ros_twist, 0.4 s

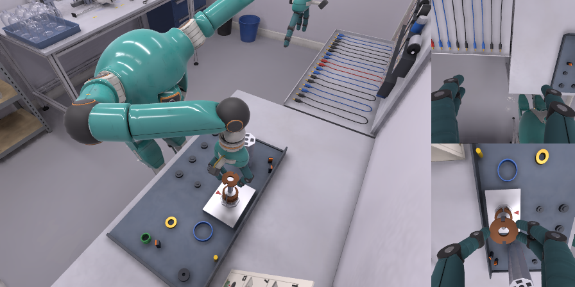R 568 -240 154, 1 0 -100, -100 -2 -1, 41, tips 0 -30 145, 12 29 146, -12 29 146. L 485 348 301, 0 0 -100, 0 -100 0, 126, tips 0 75 145, 12 -74 147, -12 -74 147. Base. Camera 748 -564 728, -38 54 -76, 83 55 -2

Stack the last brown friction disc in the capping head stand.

right_twist: {linear: {x: -0.001, y: 0.003, z: -0.065}, angular: {x: 0.01, y: 0.00, z: 0.00}}
right_gripper: {position: 0.026}
right_thumb: {thumb_x: 0.000, thumb_y: 0.000, thumb_z: 0.000}
right_index: {index_x: 0.000, index_y: 0.000, index_z: 0.000}
right_middle: {middle_x: 0.000, middle_y: 0.000, middle_z: 0.000}
left_twist: {linear: {x: 0.000, y: 0.000, z: 0.000}, angular: {x: 0.00, y: 0.00, z: 0.00}}
left_gripper: {position: 0.126}
left_thumb: {thumb_x: 0.000, thumb_y: 0.000, thumb_z: 0.000}
left_index: {index_x: 0.000, index_y: 0.000, index_z: 0.000}
left_middle: {middle_x: 0.000, middle_y: 0.000, middle_z: 0.000}
cmd_vel: {linear: {x: 0.000, y: 0.000}, angular: {z: 0.000}}
